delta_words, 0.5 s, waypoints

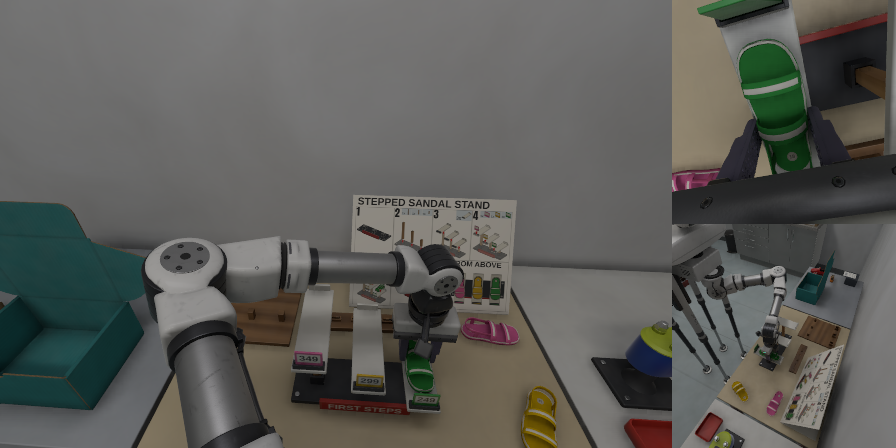R 161 568 384, 0 100 1, -100 0 8, 46. Base. Camera 671, 0 56 83, 100 0 0

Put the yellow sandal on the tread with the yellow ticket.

R up 1 open 33
